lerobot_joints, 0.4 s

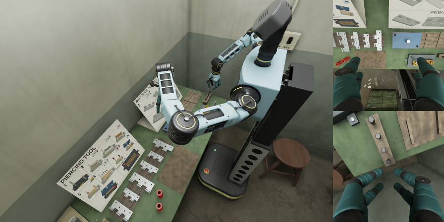R joints 85 81 -124 124 -115 59 -109, 319 -323 90, 0 0 -100, 93 -36 0, 22, tips 19 -19 131, 19 19 131, -19 19 131, -19 -19 131. L joints 112 61 -100 114 -76 94 -37, 424 235 363, 0 0 -100, 0 -100 0, 112, tips 19 66 131, 19 -66 131, -19 -66 131, -19 66 131. Torso joints 791. Base. Camera 84 742 1002, 37 -54 -75, -87 -49 -8
{"right_j1.pos": 85.0, "right_j2.pos": 80.9, "right_j3.pos": -124.0, "right_j4.pos": 124.0, "right_j5.pos": -114.7, "right_j6.pos": 59.0, "right_j7.pos": -108.7, "right_grip.pos": 20, "right_thumb_x.pos": 18.6, "right_thumb_y.pos": -19.2, "right_thumb_z.pos": 131.2, "right_index_x.pos": 18.6, "right_index_y.pos": 19.2, "right_index_z.pos": 131.0, "right_middle_x.pos": -18.6, "right_middle_y.pos": 19.2, "right_middle_z.pos": 131.2, "right_ring_x.pos": -18.6, "right_ring_y.pos": -18.9, "right_ring_z.pos": 131.2, "left_j1.pos": 112.3, "left_j2.pos": 60.7, "left_j3.pos": -99.9, "left_j4.pos": 114.3, "left_j5.pos": -76.3, "left_j6.pos": 94.3, "left_j7.pos": -36.8, "left_grip.pos": 100, "left_thumb_x.pos": 18.6, "left_thumb_y.pos": 66.1, "left_thumb_z.pos": 131.0, "left_index_x.pos": 18.6, "left_index_y.pos": -66.1, "left_index_z.pos": 131.0, "left_middle_x.pos": -18.6, "left_middle_y.pos": -66.1, "left_middle_z.pos": 131.0, "left_ring_x.pos": -18.6, "left_ring_y.pos": 66.1, "left_ring_z.pos": 131.0, "t1.pos": 790.6, "forward.pos": 0.0, "left.pos": 0.0, "turn_left.pos": 0.0}

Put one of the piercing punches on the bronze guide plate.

{"right_j1.pos": 80.5, "right_j2.pos": 74.1, "right_j3.pos": -125.0, "right_j4.pos": 119.4, "right_j5.pos": -118.5, "right_j6.pos": 54.3, "right_j7.pos": -103.8, "right_grip.pos": 20, "right_thumb_x.pos": 18.5, "right_thumb_y.pos": -18.7, "right_thumb_z.pos": 131.0, "right_index_x.pos": 18.6, "right_index_y.pos": 19.3, "right_index_z.pos": 130.9, "right_middle_x.pos": -18.6, "right_middle_y.pos": 19.5, "right_middle_z.pos": 131.2, "right_ring_x.pos": -18.6, "right_ring_y.pos": -18.8, "right_ring_z.pos": 131.3, "left_j1.pos": 112.3, "left_j2.pos": 60.7, "left_j3.pos": -99.9, "left_j4.pos": 114.4, "left_j5.pos": -76.3, "left_j6.pos": 94.3, "left_j7.pos": -36.8, "left_grip.pos": 100, "left_thumb_x.pos": 18.6, "left_thumb_y.pos": 66.1, "left_thumb_z.pos": 131.0, "left_index_x.pos": 18.6, "left_index_y.pos": -66.1, "left_index_z.pos": 131.0, "left_middle_x.pos": -18.6, "left_middle_y.pos": -66.1, "left_middle_z.pos": 131.0, "left_ring_x.pos": -18.6, "left_ring_y.pos": 66.1, "left_ring_z.pos": 131.0, "t1.pos": 790.6, "forward.pos": -0.2, "left.pos": -0.2, "turn_left.pos": 0.0}
